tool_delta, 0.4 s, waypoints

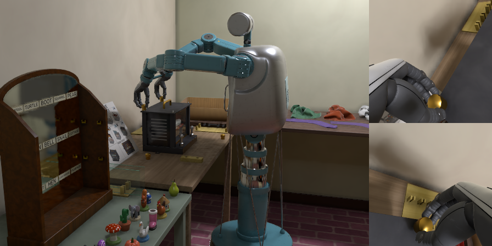R -132 392 2453, 14 98 -14, -68 19 71, 21, tips 15 28 124, 23 64 125, 6 64 125. L -215 394 2181, 14 98 -12, 80 -18 -58, 21, tips 15 -27 125, 23 -64 125, 6 -62 125. Base. Camera 644, 0 22 98, 100 0 0

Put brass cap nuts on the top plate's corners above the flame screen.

R500499501501520594485t502513497i499492498m500496499 L501499500499482595485t499486496i500504499m500504499 B500500500
